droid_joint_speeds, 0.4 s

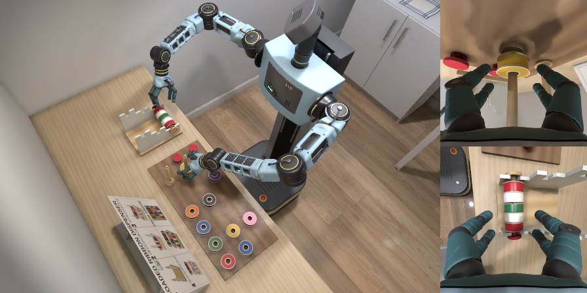R joints 66 86 -73 102 103 -65 9, 471 -378 151, 24 33 -91, 97 0 25, 66, tips 19 -41 131, 19 41 131, -19 41 131, -19 -42 131. L joints 86 18 -114 83 -102 26 106, 553 -62 70, 34 -54 -77, 85 53 0, 72, tips 19 44 131, 19 -44 131, -19 -44 131, -19 43 131. Torso joints 691. Base. Camera 860 524 1333, -33 -40 -86, -81 59 4

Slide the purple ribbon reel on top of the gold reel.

[-0.01, -0.01, -0.01, -0.02, 0.00, 0.02, -0.01, 0.40, 0.000, 0.000, 0.000, 0.000, 0.000, 0.000, 0.000, 0.000, 0.000, 0.000, 0.000, 0.000, 0.03, 0.42, -0.02, 0.61, -0.66, 0.11, 0.60, 0.35, 0.000, 0.000, 0.000, 0.000, 0.000, 0.000, 0.000, 0.000, 0.000, 0.000, 0.000, 0.000, 0.006, 0.000, 0.000, 0.000]
